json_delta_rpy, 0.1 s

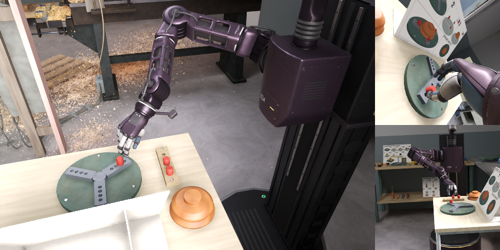R 540 -30 812, 29 1 -96, 63 75 20, 35, tips 13 15 105, 20 62 105, 5 63 105, -8 34 55, -18 33 50. Base. Camera 518 647 1389, -18 -78 -59, -98 22 1

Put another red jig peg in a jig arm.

{"arm": {"position": {"x": -20.4, "y": 2.9, "z": 0.3}, "rotation": {"roll": 0.2, "pitch": -0.2, "yaw": -0.5}, "grip": 0.42}}
